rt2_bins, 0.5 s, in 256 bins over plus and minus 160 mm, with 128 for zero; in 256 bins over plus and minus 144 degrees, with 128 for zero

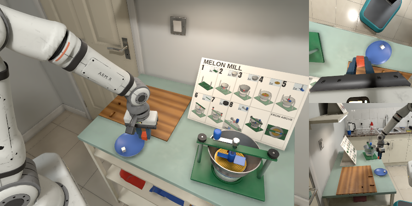R 457 -36 126, 3 3 -100, -63 78 0, 22. Base. Camera 224 -432 693, 45 60 -66, 75 -66 -8

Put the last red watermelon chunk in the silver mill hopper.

0 156 32 164 130 126 124 208 128 128 128
